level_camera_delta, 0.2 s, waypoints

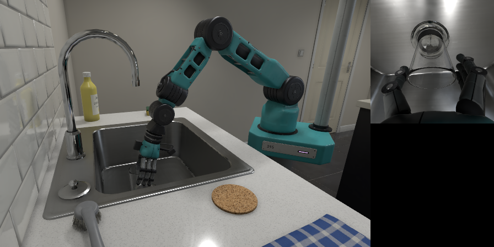R -147 414 681, -31 94 -14, 38 0 -92, 92, tips 0 -54 122, 19 50 123, 0 53 124, -19 51 124. Camera 1226, 0 32 95, 100 -2 0

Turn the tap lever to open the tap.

R500499500500500500499t500500500i500501500m500500500r500501500
